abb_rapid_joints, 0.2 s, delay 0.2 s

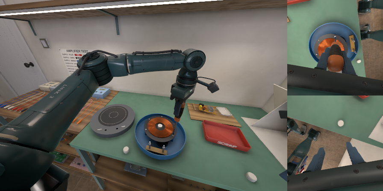R joints 102 73 -89 121 -81 99 10, 367 -310 175, 0 -1 -100, 64 -77 0, 56. L joints 108 12 -93 81 107 -94 -43, 467 4 219, 0 1 -100, -92 39 0, 29. Torso joints 335. Base. Camera 114 32 486, 80 30 -51, 35 -94 0
T_ROB_R: MoveAbsJ [101.9,72.6,-88.7,120.9,-80.5,99.5,9.5], vmax, fine, tool0;
T_ROB_R: g_MoveTo 56.2;
T_ROB_L: MoveAbsJ [107.6,12.3,-92.5,81.4,106.7,-94.3,-43.5], vmax, fine, tool0;
T_ROB_L: g_MoveTo 28.8;
Set_torso [334.6];
Set_base [0.0,0.0,0.0];

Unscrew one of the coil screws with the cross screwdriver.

T_ROB_R: MoveAbsJ [102.0,72.6,-88.7,120.8,-80.5,99.6,9.5], vmax, fine, tool0;
T_ROB_L: MoveAbsJ [104.9,11.8,-88.9,80.4,103.8,-96.9,-98.7], vmax, fine, tool0;
T_ROB_L: g_MoveTo 0.0;
